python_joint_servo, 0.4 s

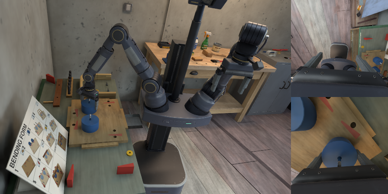R joints 107 22 12 109 -5 30 -63, 12 -576 808, -1 0 -100, -50 -87 0, 100. L joints -41 35 -3 42 -15 115 33, 445 20 1259, 0 0 -100, 0 -100 0, 110. Torso joints 497. Base. Camera 1076 -432 1601, -83 17 -54, 9 98 16
right.servo_j([1.866, 0.376, 0.202, 1.906, -0.080, 0.523, -1.105])
right.gripper.move(0.100)
left.servo_j([-0.712, 0.615, -0.053, 0.728, -0.268, 2.007, 0.578])
left.gripper.move(0.110)
torso.move(0.497)
base.move(0.000, 0.000, 0.000)

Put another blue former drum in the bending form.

right.servo_j([1.863, 0.379, 0.200, 1.903, -0.082, 0.524, -1.102])
right.gripper.move(0.110)
left.servo_j([-0.713, 0.616, -0.053, 0.726, -0.268, 2.008, 0.578])
